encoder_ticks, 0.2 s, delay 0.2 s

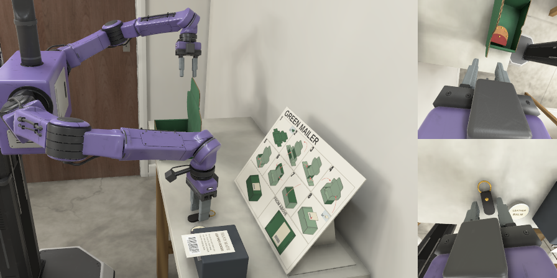R joints 114 61 54 83 -49 -92 26, 547 -419 903, 0 0 -100, 32 -95 0, 41. L joints 112 40 84 70 -20 -114 -13, 580 185 1113, -2 -38 -93, -100 -8 5, 40. Torso joints 714. Base. Camera 383 -1321 1606, 17 87 -46, 98 -17 6
3344,2737,2663,2990,1491,998,2342,41,3327,2499,3009,2850,1823,755,1899,40,714,0,0,2048

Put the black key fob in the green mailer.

3320,2740,2681,2988,1477,1005,2341,41,3327,2499,3009,2849,1824,753,1899,40,713,0,0,2048
